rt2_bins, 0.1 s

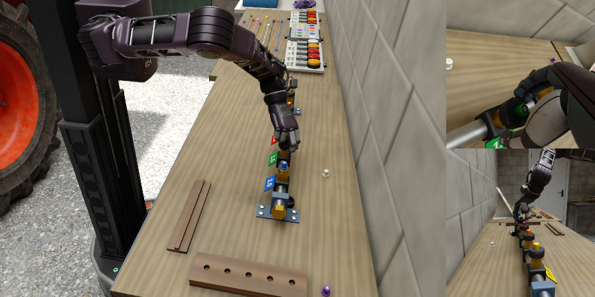R 544 -137 951, 0 0 -100, 55 -83 0, 45, tips 11 11 104, 21 68 105, 6 68 105, -8 34 51, -18 33 46. Base. Camera 512 -910 1495, -15 79 -60, 98 19 0

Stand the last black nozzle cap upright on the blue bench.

0 128 128 128 128 128 128 116 128 127 128 128 128 128 127 129 128 128 128 129 128 128 129 128 128 128
